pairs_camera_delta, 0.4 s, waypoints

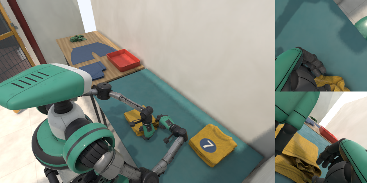R 149 228 1041, -29 30 91, -45 -88 15, 24, tips 15 27 124, 21 66 125, 4 67 125, -13 67 122, -27 69 109. L 31 280 982, -30 33 90, -47 -87 17, 25, tips 15 -27 124, 21 -66 126, 4 -67 125, -13 -67 122, -27 -69 109. Base. Camera 1717, -2 -75 -66

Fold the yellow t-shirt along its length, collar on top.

R: position x=+10 y=+2 z=-17 rotation rx=-0.1 ry=-0.1 rz=+0.0 grip=+1 thumb thumb_x=+0 thumb_y=-2 thumb_z=+0 index index_x=+0 index_y=+0 index_z=+0 middle middle_x=+0 middle_y=+0 middle_z=+0 ring ring_x=+0 ring_y=+0 ring_z=+0 little little_x=+0 little_y=+0 little_z=+0 | L: position x=+10 y=+3 z=-19 rotation rx=+0.0 ry=+0.1 rz=-0.1 grip=+1 thumb thumb_x=+0 thumb_y=+1 thumb_z=+0 index index_x=+0 index_y=+0 index_z=+0 middle middle_x=+0 middle_y=+0 middle_z=+0 ring ring_x=+0 ring_y=+0 ring_z=+0 little little_x=+0 little_y=+0 little_z=+0 | base forward=+0 left=+1 turn_left=+0.0
